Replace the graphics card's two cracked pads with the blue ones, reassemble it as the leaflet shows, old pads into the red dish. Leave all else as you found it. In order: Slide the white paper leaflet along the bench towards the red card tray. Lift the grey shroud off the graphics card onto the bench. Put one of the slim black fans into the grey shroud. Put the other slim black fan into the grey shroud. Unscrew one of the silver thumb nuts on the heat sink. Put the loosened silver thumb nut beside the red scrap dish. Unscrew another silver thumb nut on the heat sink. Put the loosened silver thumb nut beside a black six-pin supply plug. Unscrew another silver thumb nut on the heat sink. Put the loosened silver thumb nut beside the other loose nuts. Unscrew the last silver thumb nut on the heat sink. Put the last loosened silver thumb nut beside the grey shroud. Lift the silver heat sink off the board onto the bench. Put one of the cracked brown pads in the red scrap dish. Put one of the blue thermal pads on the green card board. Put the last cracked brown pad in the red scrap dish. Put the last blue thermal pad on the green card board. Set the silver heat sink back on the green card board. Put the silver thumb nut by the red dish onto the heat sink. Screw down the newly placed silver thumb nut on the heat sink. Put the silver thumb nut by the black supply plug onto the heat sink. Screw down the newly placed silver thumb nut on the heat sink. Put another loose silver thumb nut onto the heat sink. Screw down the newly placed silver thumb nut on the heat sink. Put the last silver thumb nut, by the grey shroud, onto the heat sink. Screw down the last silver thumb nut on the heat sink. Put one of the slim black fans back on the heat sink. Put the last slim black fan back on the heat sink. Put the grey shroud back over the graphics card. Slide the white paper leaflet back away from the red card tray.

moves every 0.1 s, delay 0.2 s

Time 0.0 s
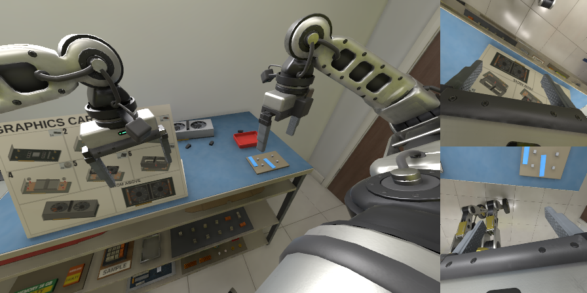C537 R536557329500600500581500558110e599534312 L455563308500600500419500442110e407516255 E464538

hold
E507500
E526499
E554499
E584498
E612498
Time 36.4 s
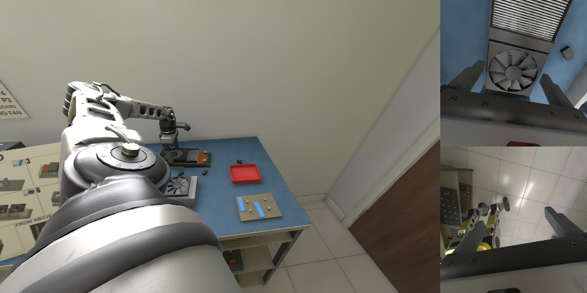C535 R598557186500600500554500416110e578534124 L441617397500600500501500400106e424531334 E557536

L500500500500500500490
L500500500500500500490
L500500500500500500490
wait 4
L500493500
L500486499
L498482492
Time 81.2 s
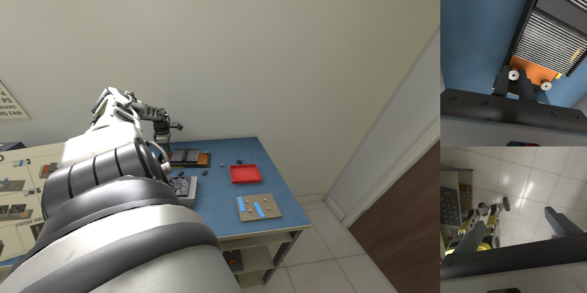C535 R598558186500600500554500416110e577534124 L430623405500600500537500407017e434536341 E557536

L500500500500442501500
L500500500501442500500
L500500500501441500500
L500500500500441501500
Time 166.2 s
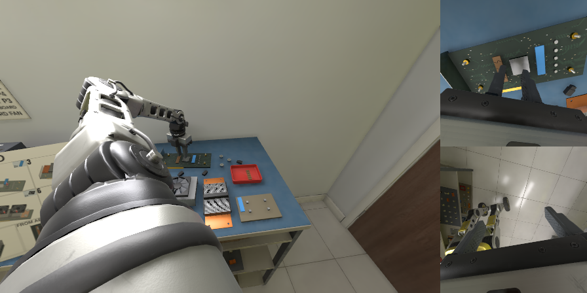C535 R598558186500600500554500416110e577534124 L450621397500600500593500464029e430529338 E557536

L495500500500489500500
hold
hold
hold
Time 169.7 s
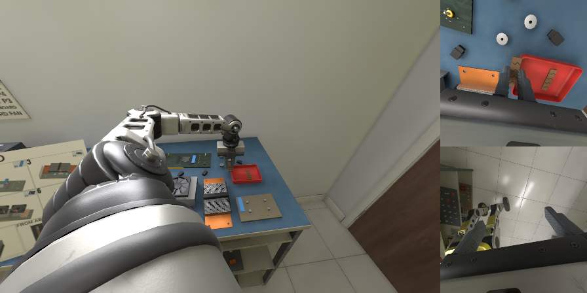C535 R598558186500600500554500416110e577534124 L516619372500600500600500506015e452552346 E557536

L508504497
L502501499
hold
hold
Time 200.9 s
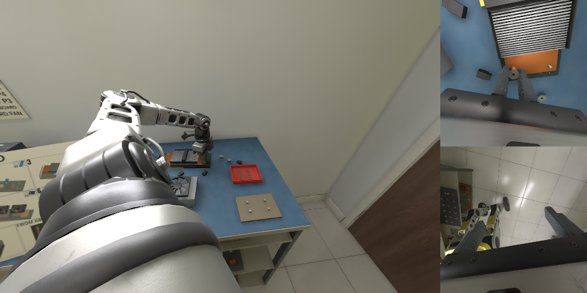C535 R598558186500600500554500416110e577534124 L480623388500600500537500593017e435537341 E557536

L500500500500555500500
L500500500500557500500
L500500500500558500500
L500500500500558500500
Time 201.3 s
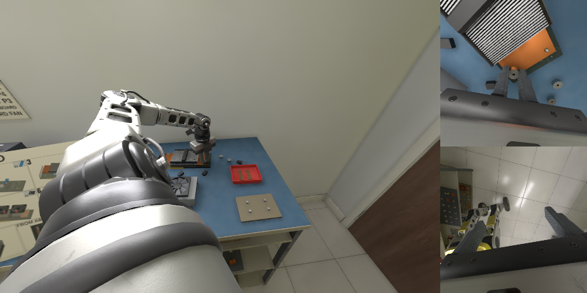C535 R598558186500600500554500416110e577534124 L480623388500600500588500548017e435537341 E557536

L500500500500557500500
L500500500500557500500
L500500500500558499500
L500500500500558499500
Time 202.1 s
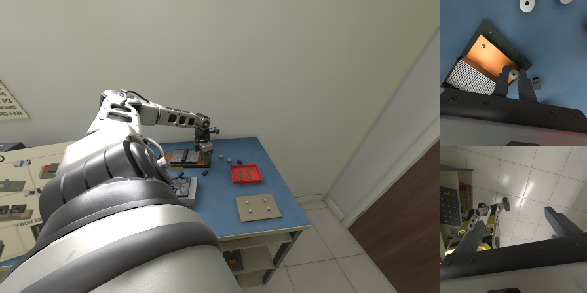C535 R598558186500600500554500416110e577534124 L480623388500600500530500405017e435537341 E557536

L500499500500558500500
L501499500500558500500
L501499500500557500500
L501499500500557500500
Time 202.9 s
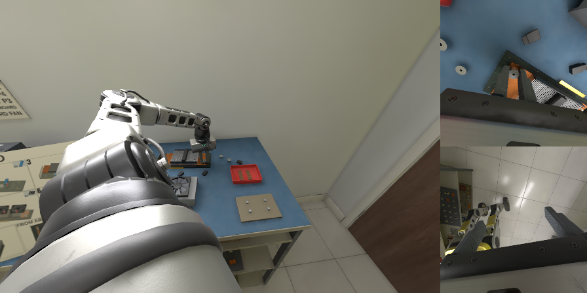C535 R598558186500600500554500416110e577534124 L480623388500600500403500477017e435537341 E557536

L500499500500533500500
L500499500500511500500
hold
hold
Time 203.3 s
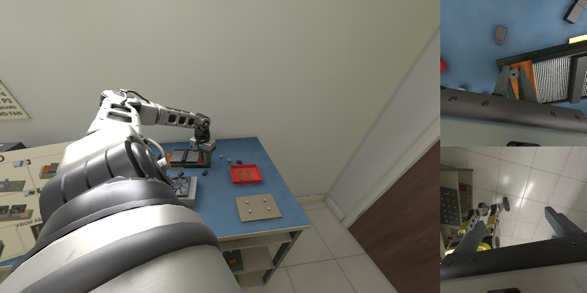C535 R598558186500600500554500416110e577534124 L480623388500600500412500548017e435537341 E557536

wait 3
L500498500
hold
hold
L500498500500476500514
L500498500500451500510
L500500499500443500500
L500501499499443500500
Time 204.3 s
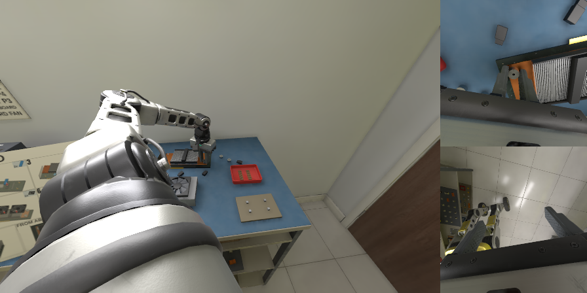C535 R598558186500600500554500416110e577534124 L480623389500600500406500535032e435537341 E557536

L500501500499443500500
L500500500500443500500
L500500499500443500500
L500500499500442500500
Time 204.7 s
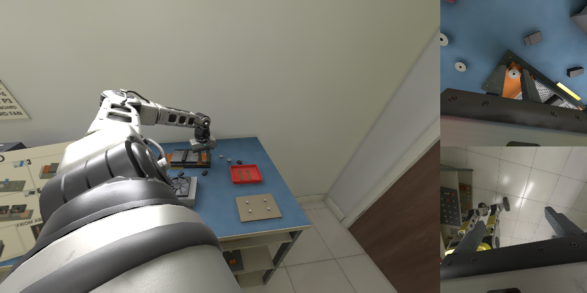C535 R598558186500600500554500416110e577534124 L480623389500600500419500441027e435537341 E557536

L500500500500442500500
L500500501500443500500
L500500500500443500500
L500500500500443500500
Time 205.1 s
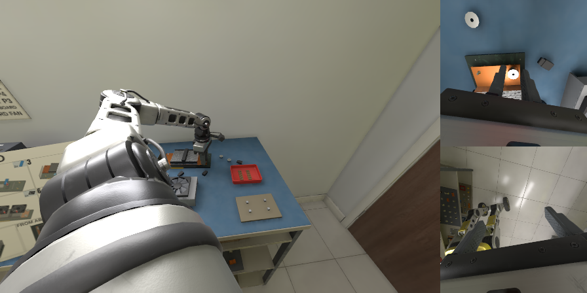C535 R598558186500600500554500416110e577534124 L480623388500600500483500401027e435537341 E557536

L500500500500443500500
L500500500500442500500
L500500500500442500500
L500500500500443500500
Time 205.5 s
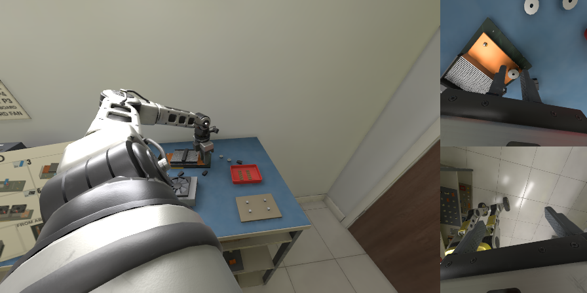C535 R598558186500600500554500416110e577534124 L480623388500600500565500424027e435536341 E557536

L500500500500443500500
L500500500500443500500
L500500500500443500500
L500500500499443500500
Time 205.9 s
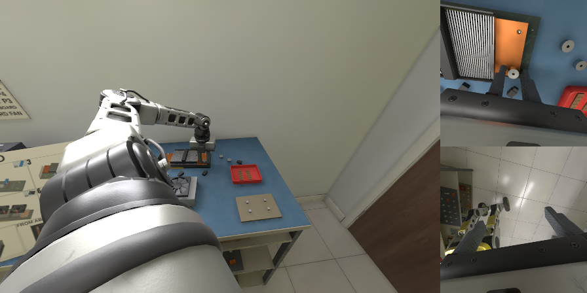C535 R598558186500600500554500416110e577534124 L480623388500600500600500502027e435536341 E557536

L500500500499442500500
L500500500500446500472
L500500500500467500500
hold
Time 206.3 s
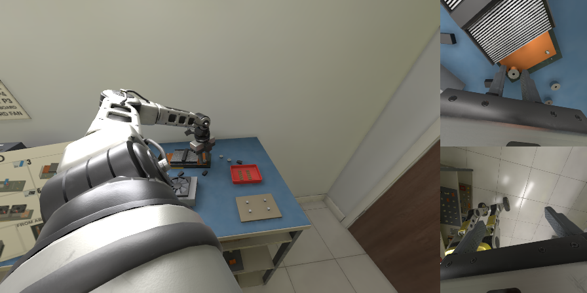C535 R598558186500600500554500416110e577534124 L480623388500600500562500578027e435537341 E557536

hold
L500500500500504500500
L500500500500524500500
L500500500500546500500
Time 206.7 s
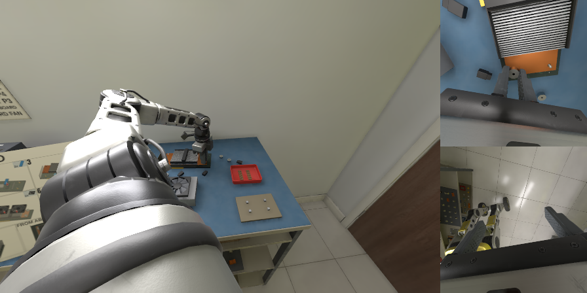C535 R598558186500600500554500416110e577534124 L480623388500600500537500593017e435536341 E557536

L500500500500556500500
L500500500500557500500
L500500500500557500500
L500500500500558500500
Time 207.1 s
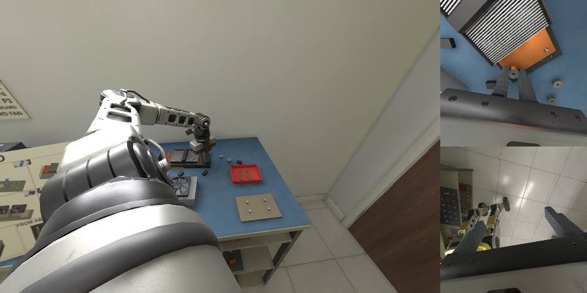C535 R598558186500600500554500416110e577534124 L480623388500600500582500557017e435537341 E557536

L500500500500558500500
L500500500500557500500
L500500500500557500500
L501500500500557499500
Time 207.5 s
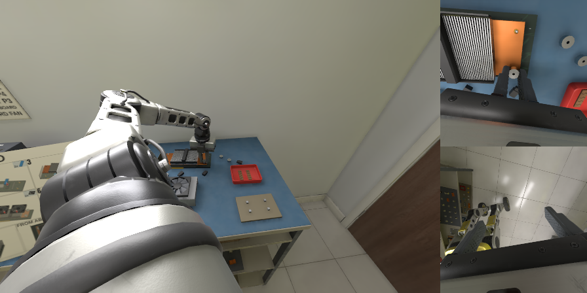C535 R598558186500600500554500416110e577534124 L480623388500600500593500463017e435537341 E557536

L501500500500557499500
L501500500500558499500
L501500500500558499500
L501500500500557499500
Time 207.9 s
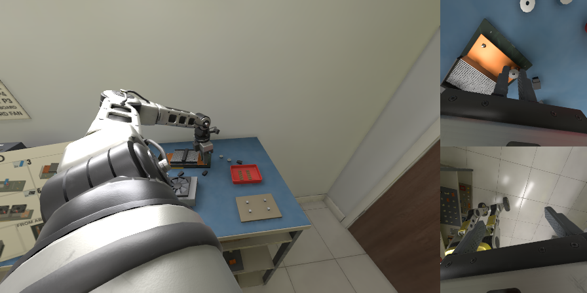C535 R598558186500600500554500416110e577534124 L480623388500600500531500405017e435537341 E557536

L501500500500557500500
L501500500500557500500
L501499500500558499500
L501499500500558500500
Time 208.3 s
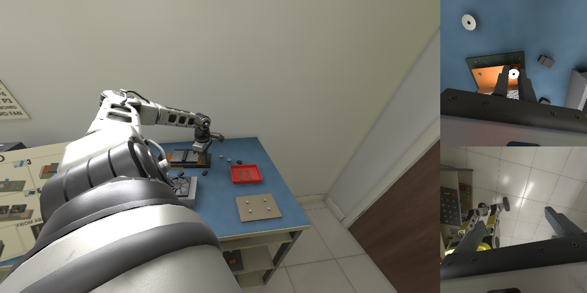C535 R598558186500600500554500416110e577534124 L480623388500600500446500416017e435537341 E557536

L501499500500557500500
L500499500500557500500
L500499500500558500500
L500499500500554500500
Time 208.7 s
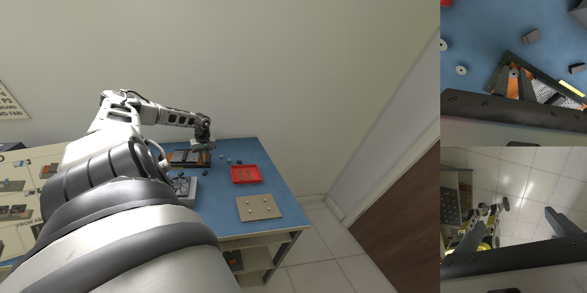C535 R598558186500600500554500416110e577534124 L480623388500600500401500488017e435537341 E557536

L500499500500534500500
hold
hold
hold
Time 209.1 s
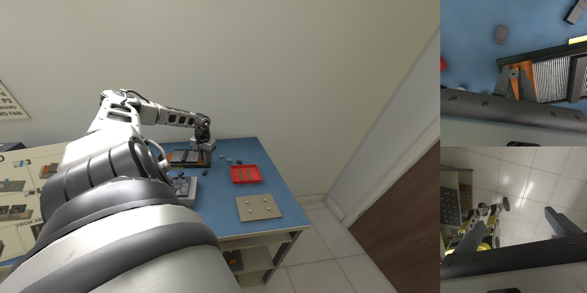C535 R598558186500600500554500416110e577534124 L480623388500600500411500546017e435537341 E557536

L500499500500501500515
L500499500500501500510
hold
hold
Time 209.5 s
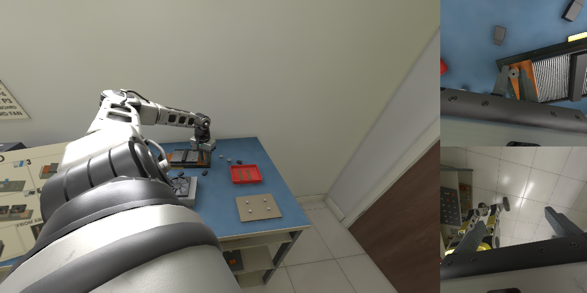C535 R598558186500600500554500416110e577534124 L480623389500600500412500548030e435536341 E557536

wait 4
L500502499
hold
hold
hold
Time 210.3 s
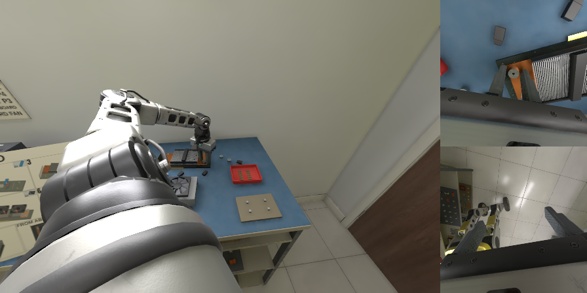C535 R598558186500600500554500416110e577534124 L480623388500600500412500548027e435537341 E557536

L500492500
L501486501500497500504
L506487502500481500500
L513492502500462500500
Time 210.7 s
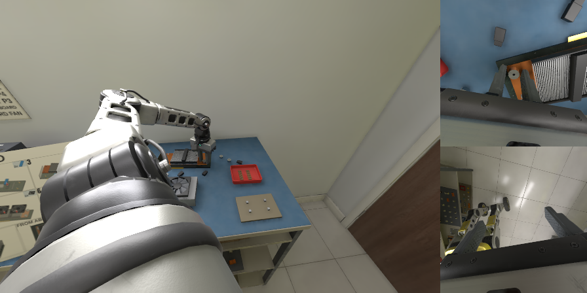C535 R598558186500600500554500416110e577534124 L480621388500600500412500548027e435535341 E557536

L518496504500451500500
L522497505500447500500
L524499505500446500500
L524500505500445500500
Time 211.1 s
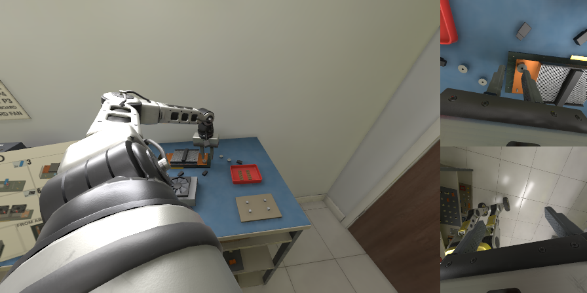C535 R598558186500600500554500416110e577534124 L486617390500600500400500490031e437542342 E557536

L524500505500445500500
L524500505500445500500
L524501505500445500500
L524502505500445500500
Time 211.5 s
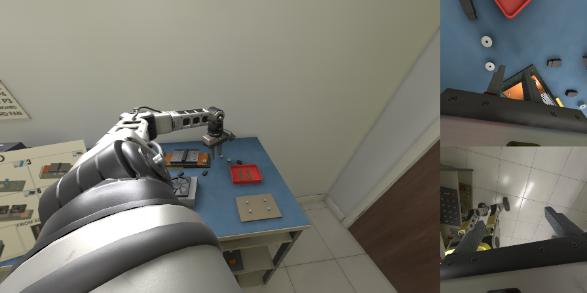C535 R598558186500600500554500416110e577534124 L496617392500600500433500426031e443551343 E557536

L522503504500445500500
L520505504501446500500
L515507503501451500500
L510508502500459500500
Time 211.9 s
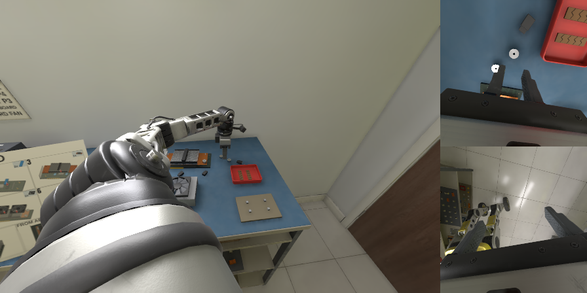C535 R598558186500600500554500416110e577534124 L507618394500600499521499402031e456560345 E557536

L505506501500476500500
L502502501500492500500
hold
hold
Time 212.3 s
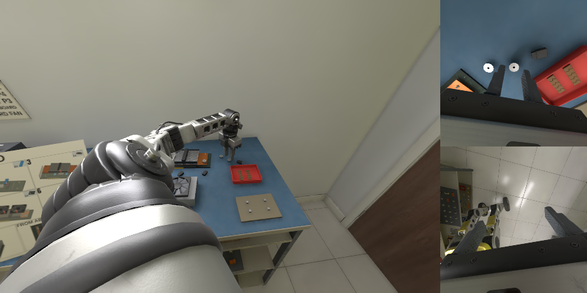C535 R598558186500600500554500416110e577534124 L511621395500600499564499423031e459562344 E557536

hold
Le498495502
Le497488504
Le497486504
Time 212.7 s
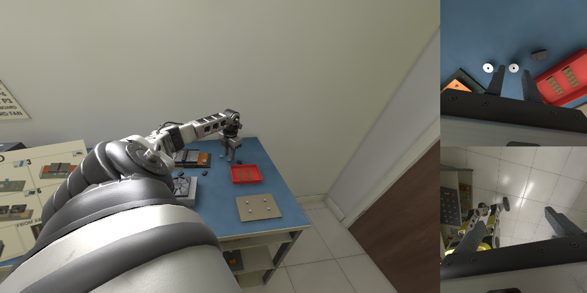C535 R598558186500600500554500416110e577534124 L511621395500600499565499424031e460562344 E557536

Le497486504
Le498487504
Le499487503
Le500488503
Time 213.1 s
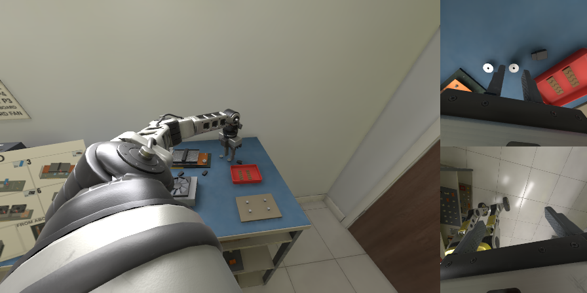C535 R598558186500600500554500416110e577534124 L511621395500600500565500424031e458555347 E557536

Le500488503
Le501490503
Le500489502
Le501489502
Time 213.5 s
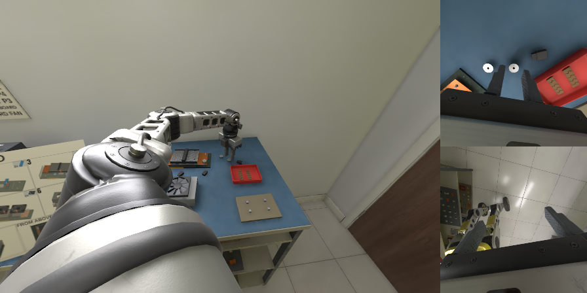C535 R598558186500600500554500416110e577534124 L511621395500600500565500424031e458551348 E557536

Le501488502
hold
hold
hold
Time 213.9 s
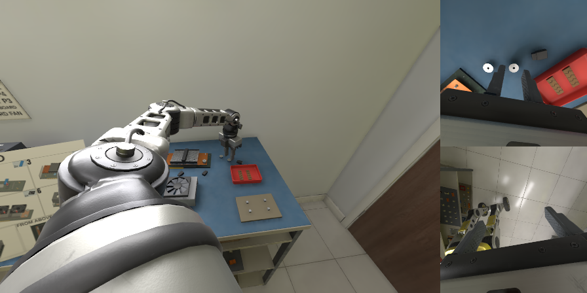C535 R598558186500600500554500416110e577534124 L511621395500600500565499424031e459546349 E557536

L500509500
L500518499501500501500
L500516499
L500509500
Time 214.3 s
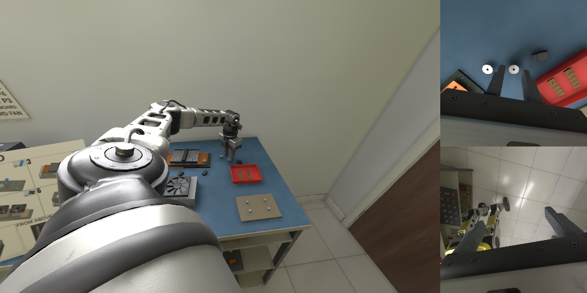C535 R598558186500600500554500416110e577534124 L511625395500600500565500424031e460547349 E557536

L500504500
hold
hold
L500500500500500500468
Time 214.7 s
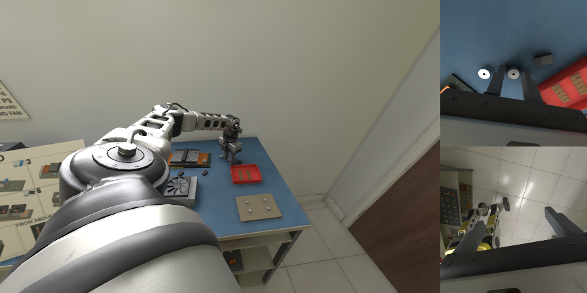C535 R598558186500600500554500416110e577534124 L511627395499600500565501424031e461548349 E557536

hold
hold
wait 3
L500489500500491500500
L497478501500480499500
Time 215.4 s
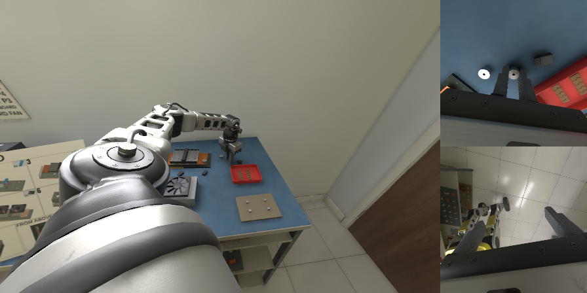C535 R598558186500600500554500416110e577534124 L511627394499600500565501424018e461548349 E557536

L483478502500466499500
L469483504500453500500
L459487505499447500500
L455490506499447500500
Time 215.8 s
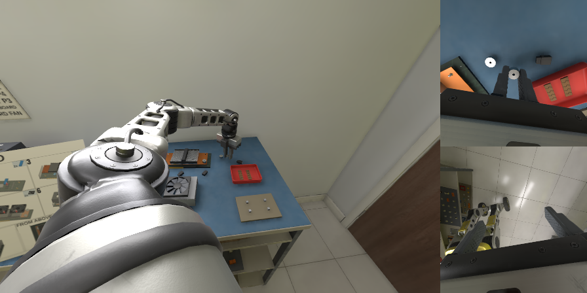C535 R598558186500600500554500416110e577534124 L506619395500600501589500455018e453544348 E557536

L453493506500447500500
L452494506500446500500
L452494506500446500500
L451494506500447500500
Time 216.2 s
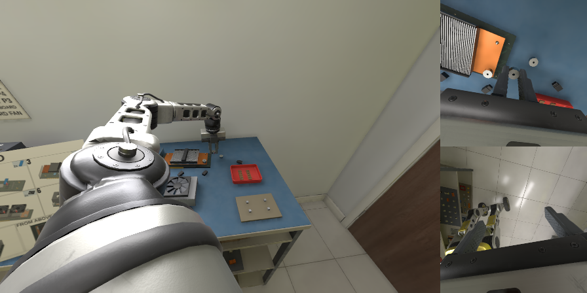C535 R598558186500600500554500416110e577534124 L486615398500600500594500535018e440539344 E557536

L451494506499447500500
L451495507499446500500
L451496507500446501500
L451496506500447501500
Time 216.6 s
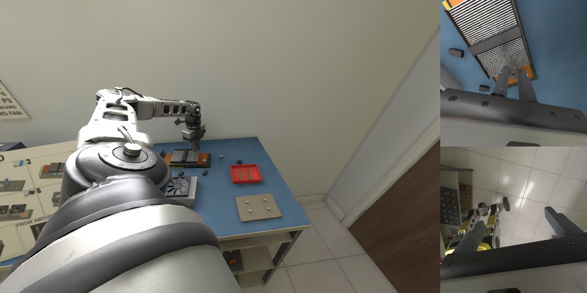C535 R598558186500600500554500416110e577534124 L467613400500600500547500588018e433535340 E557536

L452496505500447500500
L454498506500447500500
L458502506500447500500
L464507505500450500500
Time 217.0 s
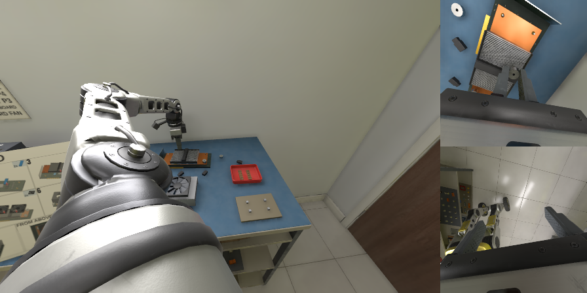C535 R598558186500600500554500416110e577534124 L443611403500600500457500590018e428531337 E557536

L478513503500462501500
L493517501500476501500
L500512500500488500500
hold
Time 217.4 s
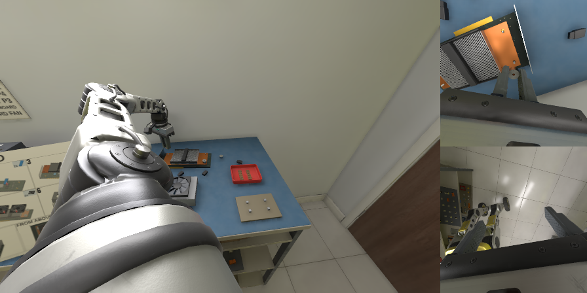C535 R598558186500600500554500416110e577534124 L430614405500600500413500548018e430533338 E557536

hold
L500507499500494500500
L500513499500489501500
L500513500500492501500
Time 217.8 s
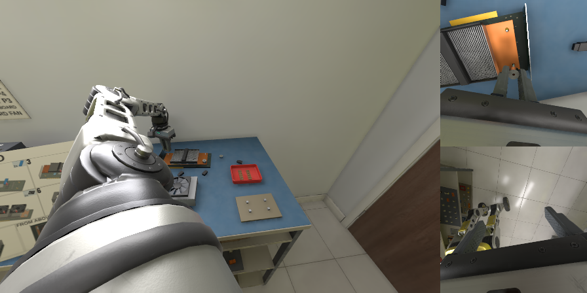C535 R598558186500600500554500416110e577534124 L430617405500600500408500539018e431534339 E557536

L500510500500501500500
L500505500500524500500
L500502500500546500500
L500501500500555500500
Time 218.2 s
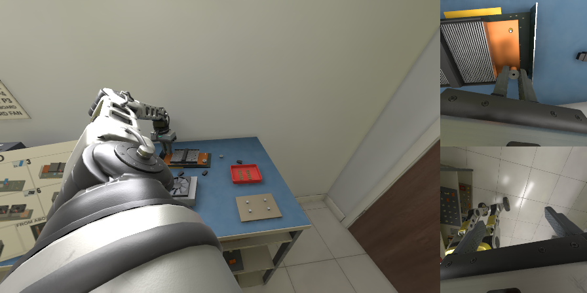C535 R598558186500600500554500416110e577534124 L430622405500600500406500535018e433536340 E557536

L500501500500557500500
L500501500500557500500
L499501500500557500500
L499501500500557500500
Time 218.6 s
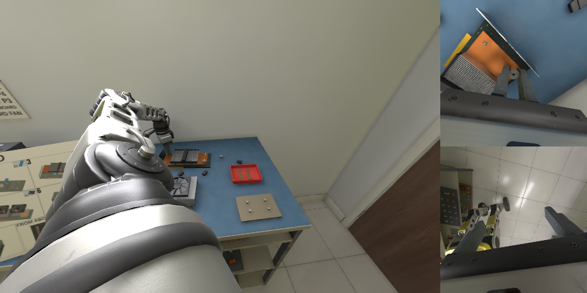C535 R598558186500600500554500416110e577534124 L430623405500600500463500593018e433536340 E557536

L499501501500557500500
L499501501500557500500
L499500501500557500500
L499500501500557500500
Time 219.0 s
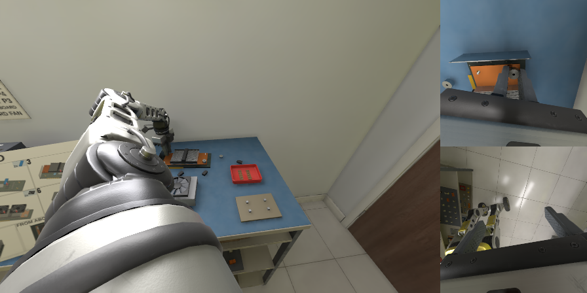C535 R598558186500600500554500416110e577534124 L430623405500600500548500588018e433536340 E557536

L500500501500557500500
L500500501501557500500
L500500501501557500500
L500500501500557500500
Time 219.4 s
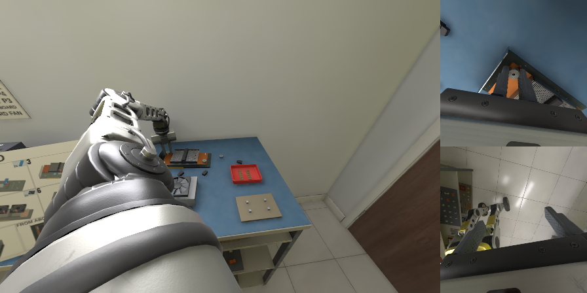C535 R598558186500600500554500416110e577534124 L430623405500600500598500520018e433536340 E557536

L500500501500557500500
L500500501500557500500
L500500501500557500500
L500500501500557500500
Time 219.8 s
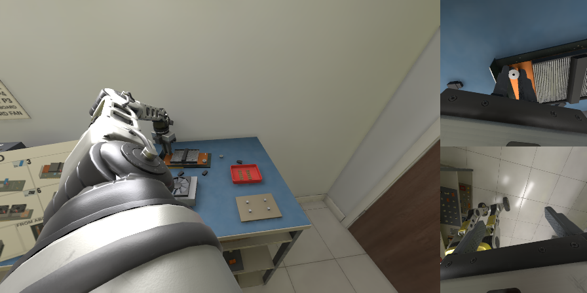C535 R598558186500600500554500416110e577534124 L430623405500600500584500446018e433536340 E557536

L500500501500557500500
L500500501500557500500
L500500501500558499500
L500500501500558499500
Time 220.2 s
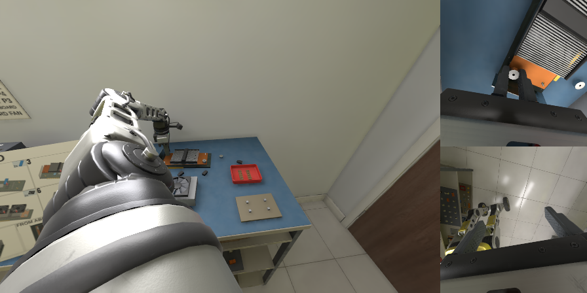C535 R598558186500600500554500416110e577534124 L430623405499600500502500400017e433536340 E557536

L500500501500557500500
L500500501500556500500
L500500501500553500500
L500500501500533500500
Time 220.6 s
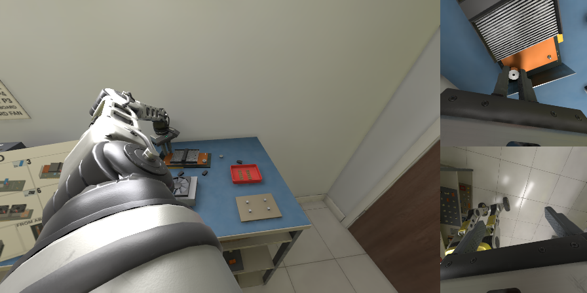C535 R598558186500600500554500416110e577534124 L430623405500600500432500427017e433536340 E557536

L500500501500511500500
hold
hold
L500500501500475500515
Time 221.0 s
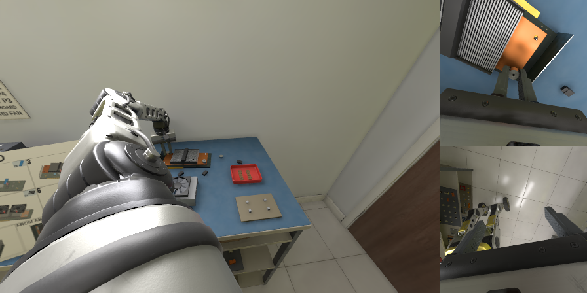C535 R598558186500600500554500416110e577534124 L430623405500600500405500470017e433536340 E557536

L500500501500451500510
L500500501500442500500
L500501499500442500500
L500500499500443500500
